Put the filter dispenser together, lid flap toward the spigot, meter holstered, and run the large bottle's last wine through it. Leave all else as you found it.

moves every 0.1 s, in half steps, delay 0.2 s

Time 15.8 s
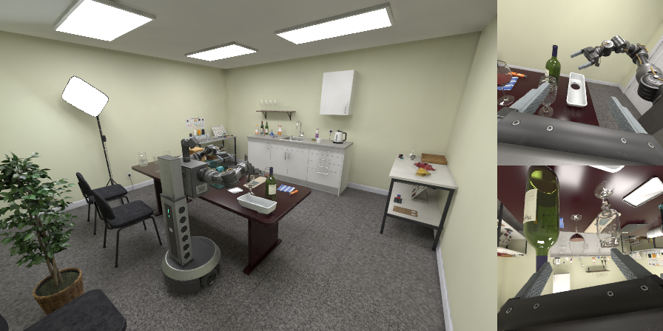C517 R516644673531549581405516527110e470612558 L449626732566521428427496432110e352641803

hold
R500498500 L500498500
R500492500e500492500 L500492500e500492500
R500484500e500484500 L500484500e500484500
R500476500e500474500 L498476499e500476500
R498468499e500468500 L498470499e500470500
R498460499e500460500 L500460500e500460500
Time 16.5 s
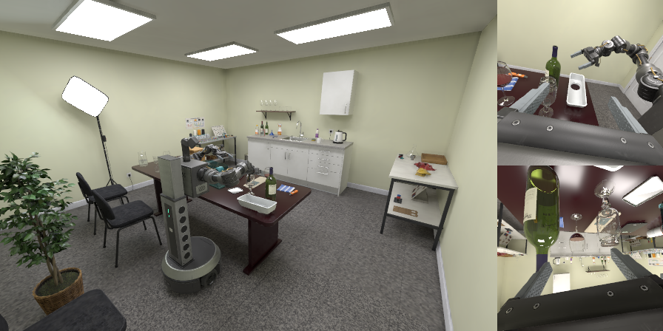C517 R516642673531549581405516527110e470609558 L449624732566521428427496432110e352639803

R497452501e500454500 L500454500e500454500
R499446502e500450500 L500446500e500448500
R500440500e499450502 L498442499e502444501
R500446500e500452500 L499444502e500448500
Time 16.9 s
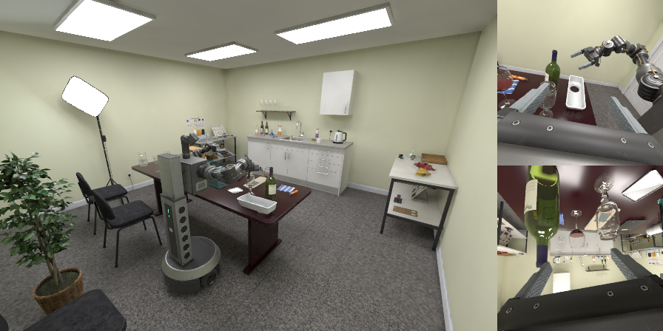C517 R516635672531549581405516527110e470603558 L449617732566521428427496432110e352633803

R500450500e500452500 L500450500e500450500
R500454500e500454500 L500454500e500454500
R500456500e500456500 L500456500e500456500
R500456500e500456500 L500456500e500458500
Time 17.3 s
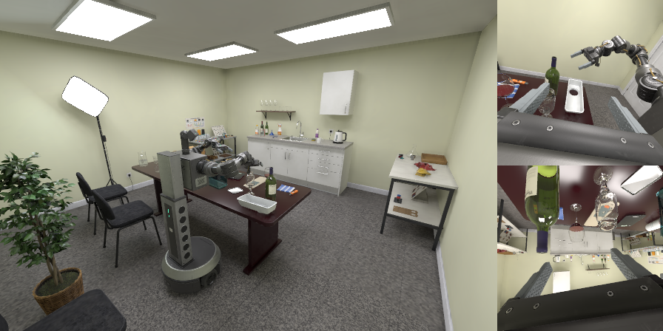C517 R516624673531549581405516527110e470591558 L449605732566521428427496432110e352620803

R500458500e500456500 L498458499e500458500
R500456500e500456500 L500456500e500456500
R500454500e500456500 L499454502e500456500
R500454500e500456500 L500454500e500456500
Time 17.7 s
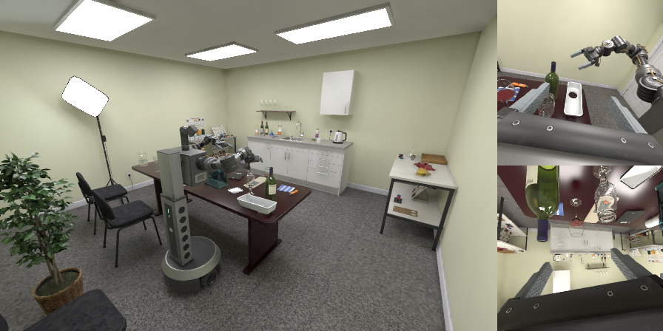C517 R516615673531549581405516527110e470582558 L449597732566521428427496432110e352612803

R500454500e500456500 L498454499e500456500
R498458499e500456500 L498456499e500456500
R498456499e500454500 L500456500e500456500
R499454502e500452500 L500454500e500452500
